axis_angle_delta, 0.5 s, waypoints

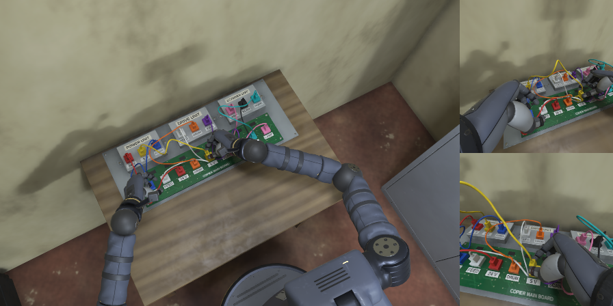R 639 0 74, 7 53 -84, 99 -16 -2, 5, tips 13 32 125, 16 59 127, 7 44 66, -10 42 59, -22 41 53. L 588 207 156, 0 -56 -83, -100 0 -1, 14, tips 15 -27 124, 15 -67 125, 7 -43 74, -10 -40 66, -21 -39 60. Base. Camera 152 223 1489, 30 -19 -94, -47 -88 3

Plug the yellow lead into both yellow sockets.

right position: 0.0 -0.1 -0.9; rotation: 0.22 -0.39 0.89 2.3; gripper: 0.0; thumb: 0.2 1.2 -0.3; index: 0.2 -1.2 -0.4; middle: 0.0 0.0 -0.1; ring: -0.1 0.0 -0.1; little: 0.0 0.0 -0.1
left position: 0.0 0.0 0.0; gripper: 1.4; thumb: 0.0 0.0 0.0; index: -0.1 0.0 0.0; middle: 0.0 0.0 0.0; ring: 0.0 0.0 0.0; little: 0.0 0.0 -0.1
base: 0.0 0.0 0.0
